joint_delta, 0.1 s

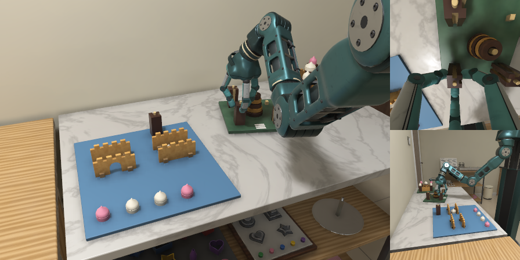R joints 33 38 86 35 -100 133, 545 -224 79, 1 -1 -100, -88 -48 -1, 30, tips 0 -25 152, 20 12 153, -19 11 152. Torso joints 550. Base. Camera -66 398 514, 69 -51 -52, -60 -80 0

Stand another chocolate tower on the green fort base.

R501499498500503497485t500509497i492490495m504497498 B500500500
